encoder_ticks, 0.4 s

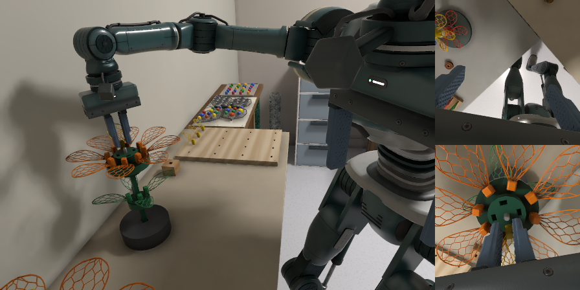R joints 100 31 -95 67 99 -94 109, 573 -210 255, -1 2 -100, 96 29 0, 15. L joints -10 133 32 127 134 -77 48, 312 236 345, 0 0 -100, -1 -100 0, 110. Torso joints 435. Base. Camera 512 404 518, -23 -86 -46, -95 30 -9
3190,2404,970,2815,3174,982,3293,15,1937,3562,2411,3495,3574,1169,2593,110,435,0,0,2048

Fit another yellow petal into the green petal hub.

3226,2396,991,2787,3188,930,3281,15,1937,3562,2411,3495,3574,1169,2593,110,435,0,0,2048
